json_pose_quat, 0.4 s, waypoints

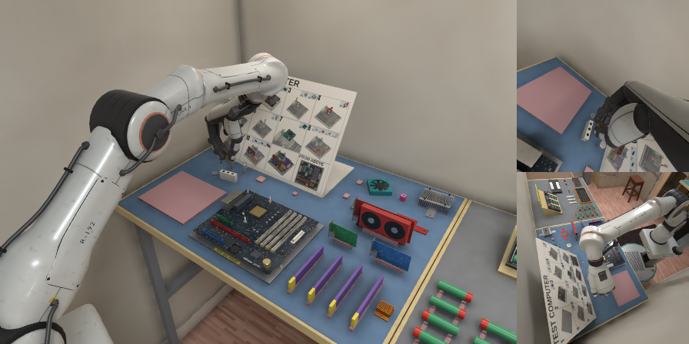R 663 370 93, 2 1 -100, -28 96 0, 6, tips 22 52 176, 33 78 178, 9 81 179, -14 61 80, -31 59 73. Base. Camera 164 -453 667, 49 67 -56, 79 -61 -4
{"arm": {"position": [0.663, 0.370, 0.093], "rotation": [0.011, -0.143, 0.990, 0.004], "gripper": 0.006, "thumb": [0.022, 0.052, 0.176], "index": [0.033, 0.078, 0.178], "middle": [0.009, 0.081, 0.179], "ring": [-0.014, 0.061, 0.080], "little": [-0.031, 0.059, 0.073]}, "base": [0.000, 0.000, 0.000]}

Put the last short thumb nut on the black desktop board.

{"arm": {"position": [0.651, 0.279, 0.091], "rotation": [0.002, -0.258, 0.966, 0.000], "gripper": 0.000, "thumb": [0.022, 0.070, 0.170], "index": [0.032, 0.070, 0.175], "middle": [0.008, 0.070, 0.173], "little": [-0.030, 0.059, 0.073]}}
